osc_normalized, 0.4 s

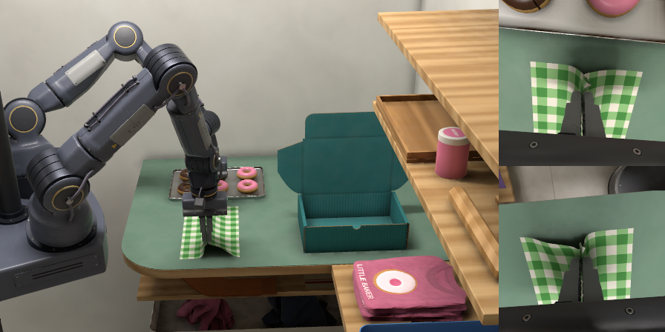R 420 -145 49, 0 0 -100, -91 42 0, 2. L 509 45 49, 0 0 -100, 91 -42 0, 2. Base. Camera -147 -1585 1000, 39 81 -44, 90 -44 -2

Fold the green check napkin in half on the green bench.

[-0.318, 0.149, 0.288, 0.039, 0.080, 0.000, 1.00, -0.316, 0.150, 0.288, 0.036, 0.073, 0.000, 0.90, 0.000, 0.000, 0.000]
